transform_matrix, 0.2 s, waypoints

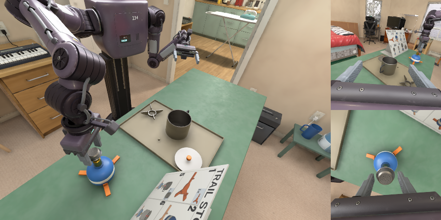R 589 -438 154, 0 0 -100, 65 -76 0, 55. L 431 154 247, 75 -65 -14, -65 -76 6, 110. Base. Camera 897 -468 575, -50 54 -67, 67 73 9
right matrix: 0.758 0.652 -0.002 0.589 0.652 -0.758 -0.003 -0.438 -0.003 0.001 -1.000 0.154; gripper: 0.055
left matrix: 0.144 -0.651 0.745 0.431 -0.046 -0.757 -0.652 0.154 0.989 0.060 -0.138 0.247; gripper: 0.110
base: 0.000 0.000 0.000

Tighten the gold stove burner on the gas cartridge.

right matrix: 0.732 0.682 -0.002 0.588 0.682 -0.732 -0.001 -0.438 -0.003 -0.001 -1.000 0.154
left matrix: 0.143 -0.651 0.745 0.430 -0.044 -0.756 -0.652 0.154 0.989 0.060 -0.137 0.247
